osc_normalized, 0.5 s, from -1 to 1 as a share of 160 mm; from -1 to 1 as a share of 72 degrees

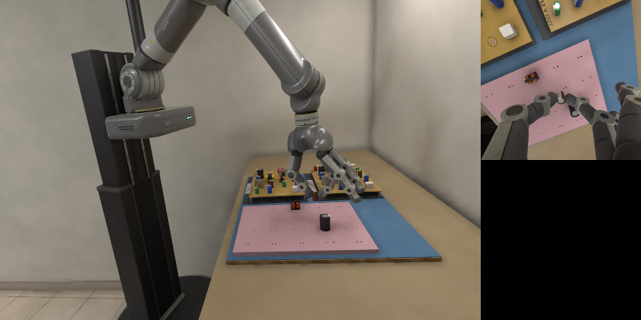R 657 -93 95, 7 -1 -100, 99 -14 7, 12, tips 0 -19 176, 30 105 171, 0 17 178, -30 106 171. Base. Camera 780 -785 381, -42 87 -26, 91 40 -10

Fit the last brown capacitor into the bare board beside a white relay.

[-0.431, 0.407, 0.001, -0.001, -0.001, -0.753, 1.00, 0.000, 0.000, 0.000, 0.000, 0.000, 0.000, 0.000, 0.000, 0.000, 0.000, 0.000, 0.000, 0.000, 0.000, 0.000]
